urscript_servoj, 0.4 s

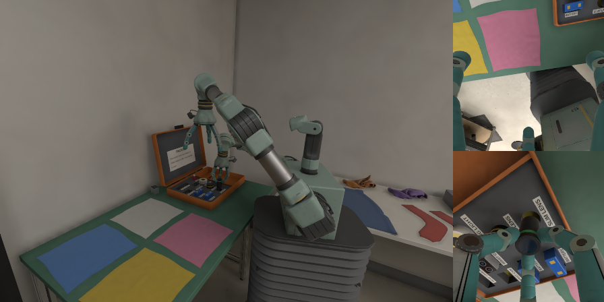R joints 96 59 -76 116 -130 130 92, 439 -303 108, 8 -1 -100, -16 99 -2, 27, tips 0 -21 146, 18 10 146, -20 11 146. L joints 141 0 -108 50 -95 143 -95, 453 -1 396, 0 0 -100, 0 -100 0, 142, tips 0 82 147, 71 -41 147, -71 -41 147. Torso joints 262. Base. Camera 246 818 622, 13 -95 -28, -99 -15 4
servoj([1.6717, 1.0247, -1.3253, 2.0251, -2.2746, 2.2676, 1.6072]) # right
rq_move(207) # right
set_thumb([0.000, -0.021, 0.146]) # right
set_index([0.018, 0.010, 0.146]) # right
set_middle([-0.020, 0.011, 0.146]) # right
servoj([2.4690, -0.0035, -1.8914, 0.8784, -1.6581, 2.4881, -1.6506]) # left
rq_move(0) # left
set_thumb([0.000, 0.082, 0.147]) # left
set_index([0.071, -0.041, 0.147]) # left
set_middle([-0.071, -0.041, 0.147]) # left
set_torso([0.262])
set_base([0.000, 0.000, 0.0000])

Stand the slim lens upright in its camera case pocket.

servoj([1.6497, 1.0294, -1.3221, 2.0327, -2.2785, 2.2492, 1.6181]) # right
rq_move(234) # right
set_thumb([0.000, -0.011, 0.141]) # right
set_index([0.004, 0.003, 0.139]) # right
set_middle([-0.006, 0.003, 0.140]) # right
servoj([2.4692, -0.0028, -1.8909, 0.8795, -1.6579, 2.4877, -1.6497]) # left
set_base([0.000, 0.000, -0.0005])
